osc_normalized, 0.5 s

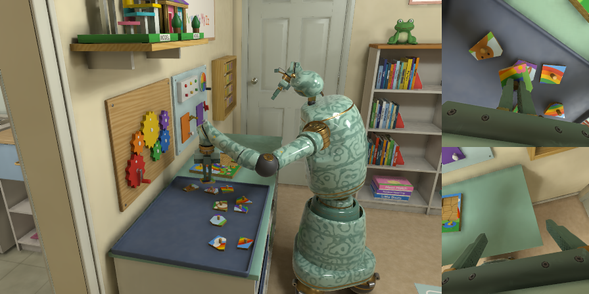R 391 -397 298, 56 0 -83, 1 -100 0, 110. L 595 412 83, 0 2 -100, -95 -30 -1, 9. Base. Camera 214 1615 686, 24 -91 -34, -97 -25 -1

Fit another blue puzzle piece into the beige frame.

[0.000, 0.000, 0.000, 0.000, 0.000, 0.000, -1.00, -0.020, -0.731, -0.006, 0.002, 0.002, -0.390, 1.00, 0.000, 0.000, 0.000]
